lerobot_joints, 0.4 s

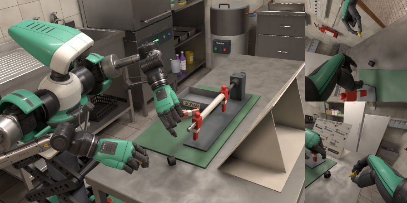R joints 107 78 -72 108 92 -46 38, 613 -254 114, 24 50 -83, 96 1 28, 7, tips 15 35 124, 24 57 125, 6 57 125, -10 43 56, -22 42 51. L joints 125 19 -86 82 85 -63 -3, 629 -65 111, 33 13 -93, -44 90 -3, 31, tips 15 -15 124, 15 -78 126, 6 -44 74, -10 -40 66, -21 -39 60. Torso joints 117. Base. Camera 1001 -807 647, -45 76 -46, 88 46 -10
{"right_j1.pos": 107.1, "right_j2.pos": 78.2, "right_j3.pos": -72.1, "right_j4.pos": 108.4, "right_j5.pos": 91.6, "right_j6.pos": -46.3, "right_j7.pos": 37.9, "right_grip.pos": 7, "right_thumb_x.pos": 15.3, "right_thumb_y.pos": 35.3, "right_thumb_z.pos": 124.2, "right_index_x.pos": 23.7, "right_index_y.pos": 57.1, "right_index_z.pos": 125.2, "right_middle_x.pos": 6.4, "right_middle_y.pos": 56.6, "right_middle_z.pos": 125.4, "right_ring_x.pos": -10.1, "right_ring_y.pos": 43.2, "right_ring_z.pos": 55.7, "right_little_x.pos": -21.8, "right_little_y.pos": 41.8, "right_little_z.pos": 51.1, "left_j1.pos": 124.5, "left_j2.pos": 18.9, "left_j3.pos": -85.7, "left_j4.pos": 81.8, "left_j5.pos": 85.1, "left_j6.pos": -62.6, "left_j7.pos": -2.5, "left_grip.pos": 32, "left_thumb_x.pos": 14.9, "left_thumb_y.pos": -15.1, "left_thumb_z.pos": 124.2, "left_index_x.pos": 14.9, "left_index_y.pos": -78.2, "left_index_z.pos": 125.5, "left_middle_x.pos": 6.2, "left_middle_y.pos": -43.6, "left_middle_z.pos": 73.9, "left_ring_x.pos": -10.1, "left_ring_y.pos": -40.2, "left_ring_z.pos": 66.3, "left_little_x.pos": -21.3, "left_little_y.pos": -38.7, "left_little_z.pos": 60.0, "t1.pos": 117.0, "forward.pos": 0.0, "left.pos": 0.0, "turn_left.pos": 0.0}

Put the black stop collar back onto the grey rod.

{"right_j1.pos": 107.2, "right_j2.pos": 78.3, "right_j3.pos": -72.1, "right_j4.pos": 108.4, "right_j5.pos": 91.7, "right_j6.pos": -46.3, "right_j7.pos": 37.9, "right_grip.pos": 0, "right_thumb_x.pos": 16.0, "right_thumb_y.pos": 48.6, "right_thumb_z.pos": 119.9, "right_index_x.pos": 22.5, "right_index_y.pos": 50.5, "right_index_z.pos": 123.3, "right_middle_x.pos": 5.3, "right_middle_y.pos": 49.7, "right_middle_z.pos": 122.3, "right_ring_x.pos": -10.2, "right_ring_y.pos": 43.5, "right_ring_z.pos": 55.5, "right_little_x.pos": -21.4, "right_little_y.pos": 41.7, "right_little_z.pos": 51.1, "left_j1.pos": 126.0, "left_j2.pos": 8.0, "left_j3.pos": -91.6, "left_j4.pos": 73.9, "left_j5.pos": 80.0, "left_j6.pos": -65.6, "left_j7.pos": 19.0, "left_grip.pos": 32, "left_thumb_x.pos": 15.0, "left_thumb_y.pos": -14.4, "left_thumb_z.pos": 124.1, "left_index_x.pos": 15.2, "left_index_y.pos": -78.9, "left_index_z.pos": 124.8, "left_middle_x.pos": 6.2, "left_middle_y.pos": -43.5, "left_middle_z.pos": 73.4, "left_ring_x.pos": -10.2, "left_ring_y.pos": -40.6, "left_ring_z.pos": 65.7, "left_little_x.pos": -21.0, "left_little_y.pos": -38.6, "left_little_z.pos": 60.0, "t1.pos": 116.5, "forward.pos": 0.1, "left.pos": 0.0, "turn_left.pos": 0.0}
